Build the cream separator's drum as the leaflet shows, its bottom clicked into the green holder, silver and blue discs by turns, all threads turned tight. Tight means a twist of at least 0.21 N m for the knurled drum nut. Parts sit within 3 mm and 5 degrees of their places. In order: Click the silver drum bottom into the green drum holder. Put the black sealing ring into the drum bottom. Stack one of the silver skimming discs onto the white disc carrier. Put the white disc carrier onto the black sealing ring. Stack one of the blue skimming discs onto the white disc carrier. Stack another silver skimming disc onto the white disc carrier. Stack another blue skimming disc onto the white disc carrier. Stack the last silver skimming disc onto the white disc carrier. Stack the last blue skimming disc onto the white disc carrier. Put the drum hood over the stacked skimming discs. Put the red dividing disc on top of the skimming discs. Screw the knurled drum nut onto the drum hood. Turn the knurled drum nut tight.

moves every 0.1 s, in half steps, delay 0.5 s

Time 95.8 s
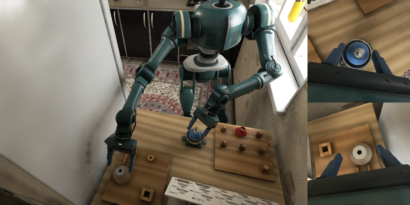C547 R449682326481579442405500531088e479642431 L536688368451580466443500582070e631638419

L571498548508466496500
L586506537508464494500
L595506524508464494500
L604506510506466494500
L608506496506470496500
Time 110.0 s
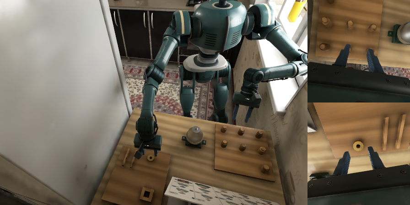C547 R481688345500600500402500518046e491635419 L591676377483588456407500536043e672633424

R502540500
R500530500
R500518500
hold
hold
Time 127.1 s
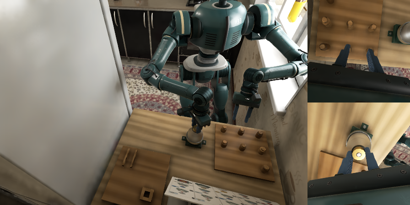C547 R537677368499600501476499597031e487635421 L591676377483588456407500536043e672633424

hold
R502498500500500500510
hold
hold
hold
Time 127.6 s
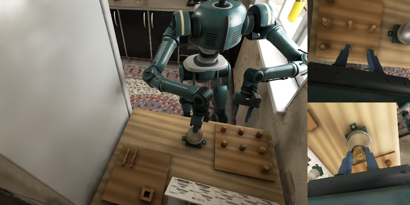C547 R537677368499600501543499590031e489639422 L591676377483588456407500536043e672633424

R498500500500492500500
R500500500500456500500
R500500500500416500500
R500500500502396498500
R500500500502392498500
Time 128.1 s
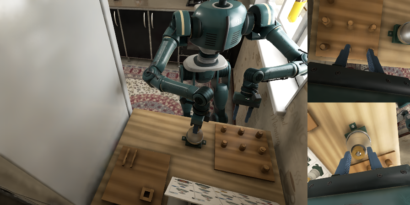C547 R537677368499600501543499590041e489639422 L591676377483588456407500536043e672633424

R500500498500394500500
R498502500500394500500
R500500500500392498500
R500500500500394498500
R500500500500394500500
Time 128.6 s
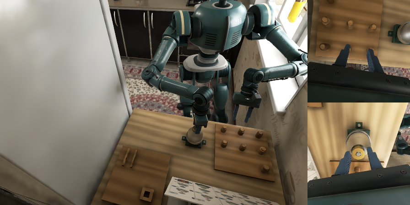C547 R537677368499600502492498600041e488637422 L591676377483588456407500536043e672633424

R502500500500394500500
R502500500500392498500
R500500500500392498500
R500500500500394500500
R500500500500392500500
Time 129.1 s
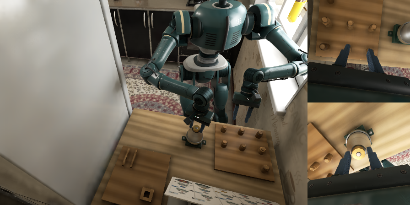C547 R537677368499600502412499547041e486633421 L591676377483588456407500536043e672633424

R500500500500394498500
R500500500502394498500
R500500500500392500500
R502500500500392500500
R500500502500394498500
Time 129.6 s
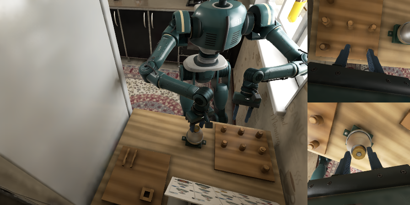C547 R537677368499600501413500451041e485630420 L591676377483588456407500536043e672633424

R500500500502394498500
R500500500500394500500
R500500500500392500500
R500500502500394498500
R500500500502394498500
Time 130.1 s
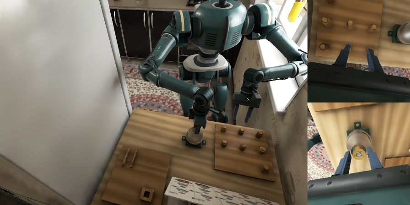C547 R537677368499600501494501400041e485627420 L591676377483588456407500536043e672633424

R500500500500394500500
R500500500500392500500
R498500500500392500500
R498500500500400498500
R500500500502438500500
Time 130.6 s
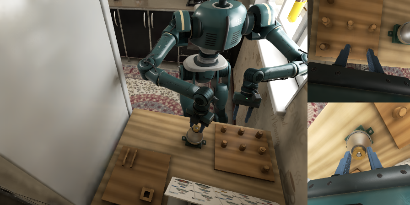C547 R537677368499600501581501441041e484625420 L591676377483588456407500536043e672633424

R500500500500478500500
hold
R498500500500500500480
hold
hold
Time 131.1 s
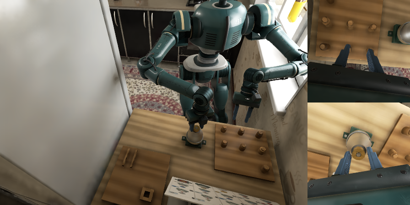C547 R537677368500600501594500534041e484623420 L591676377483588456407500536043e672633424

hold
R502500500500508500500
R502500500500544500500
R502500500500584500500
R502500500500604502500
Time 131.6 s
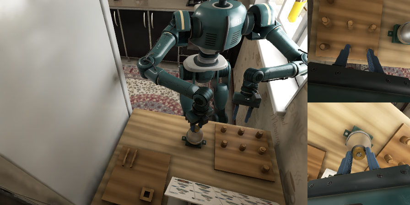C547 R537677368499600501590500544031e484623419 L591676377483588456407500536043e672633424

R502500500500606502500
R500500500500606502500
R500500500500608502500
R500500500500608502500
R500500500500602502500
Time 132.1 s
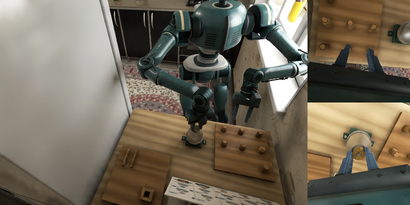C547 R537677368500600501599500513030e484623420 L591676377483588456407500536043e672633424

R500500500500578502500
R500500500502550502500
R500500500502538502500
R500500500500536502500
R498500500500536502500
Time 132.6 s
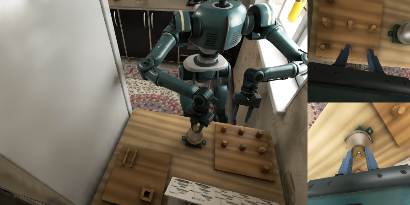C547 R537677368500600501572501430030e484625420 L591676377483588456407500536043e672633424

R498500500502540502500
R498500500502564502500
R498500500500592502500
R498500500500604502500
R498500500500606502500
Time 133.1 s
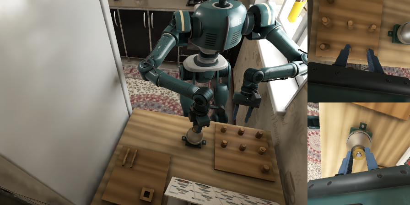C547 R537677368500600501521501402030e484626420 L591676377483588456407500536043e672633424

R498500502500606502500
R498500502500608502500
R498500502500608502500
R500498502500608502500
R500498502500606502500
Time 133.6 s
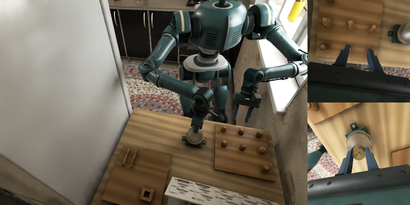C547 R537677368499600501452501412030e485628420 L591676377483588456407500536043e672633424

R500498502500606502500
R500498502500606502500
R500498502502606502500
R500498502502608502500
R502498502502608502500
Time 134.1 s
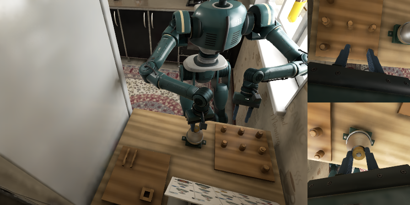C547 R537677368500600501400500494030e486631421 L591676377483588456407500536043e672633424

R502498502500606502500
R502498502500606502500
R502498502500608500500
R502498500500600500500
R502498500500564500500
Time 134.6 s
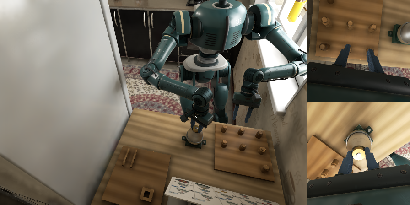C547 R537677368500600501440499580030e486634421 L591676377483588456407500536043e672633424

hold
hold
hold
R502498500500500500510
hold
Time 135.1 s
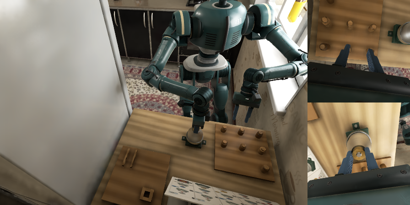C547 R537678368499600501525499597030e488638422 L591676377483588456407500536043e672633424

hold
hold
R498500500500476500500
R498500500500436500500
R500500500500406500500
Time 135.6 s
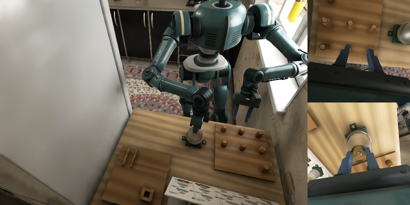C547 R537677368499600501543499590036e488638422 L591676377483588456407500536043e672633424

R500500500502396500500
R500500500502396500500
R500500498500396498500
R500500500500398498500
R498500500500396500500
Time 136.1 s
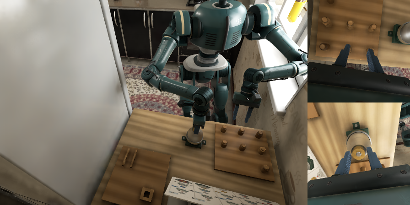C547 R537677368499600501513499599040e488637422 L591676377483588456407500536043e672633424

R500500500500396500500
R502500500500396498500
R500500500500396498500
R500500500500396500500
R500500500500396500500
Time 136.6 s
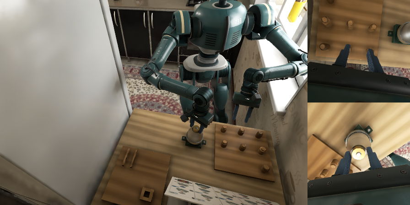C547 R537677368499600501432498573040e486633421 L591676377483588456407500536043e672633424

R500500500500396500500
R500500500500396498500
R502500500502396498500
R500500500502396500500
R500500500500396500500
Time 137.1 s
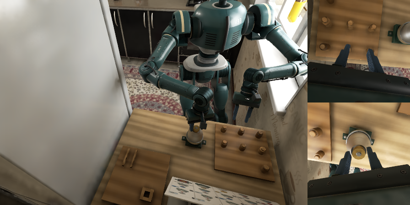C547 R537677368499600501403499476040e485630420 L591676377483588456407500536043e672633424

R500500500500396498500
R500500502500396498500
R500500500500420500500
R502500500500462500500
R502500500500490500500
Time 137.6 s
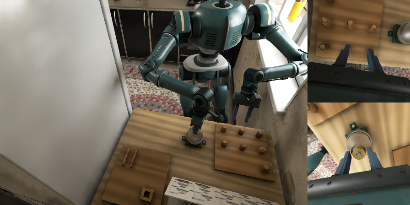C547 R537677368499600502465501406040e485627420 L591676377483588456407500536043e672633424

hold
R500500500500500500481
hold
hold
hold
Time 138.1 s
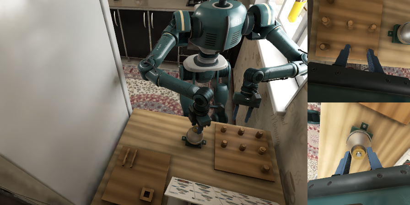C547 R537677368499600501530501405040e484626420 L591676377483588456407500536043e672633424

R500500500500524500500
R500500500500564500500
R498500500500578500500
R498500500500560500500
R498500500500540500500
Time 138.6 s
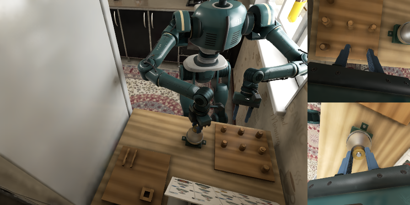C547 R537677368499600501531501405031e484626420 L591676377483588456407500536043e672633424

R500500500500534500500
R500500500500534500500
R498500502500534500500
R498500502500550502500
R498500502500578502500
